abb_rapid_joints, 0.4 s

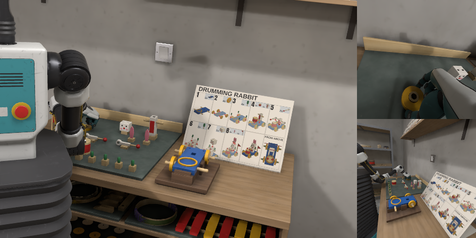R joints 25 4 83 -28 -79 77, 569 -347 27, 29 7 -96, 29 -96 2, 32, tips 16 14 124, 15 79 125, 6 44 65, -10 41 58, -21 41 52. Torso joints 343. Base. Camera -1175 27 690, 86 -41 -32, -40 -91 9
MoveAbsJ [25.4,4.2,83.0,-27.9,-79.3,76.6], vmax, fine, tool0;
g_MoveTo 32.1;
Set_thumb [15.8,14.0,124.4];
Set_index [15.3,78.7,125.4];
Set_middle [6.4,43.6,65.0];
Set_ring [-9.7,40.9,57.6];
Set_little [-21.4,40.7,52.4];
Set_torso [342.9];
Set_base [0.0,0.0,0.0];

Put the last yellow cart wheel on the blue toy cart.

MoveAbsJ [27.4,6.8,86.0,-22.9,-84.8,76.1], vmax, fine, tool0;
g_MoveTo 17.3;
Set_thumb [16.2,35.7,120.5];
Set_index [17.6,59.8,121.7];
Set_middle [6.4,44.6,62.6];
Set_ring [-10.7,42.2,56.1];
Set_little [-21.3,41.6,51.5];
Set_base [0.1,0.1,0.0];
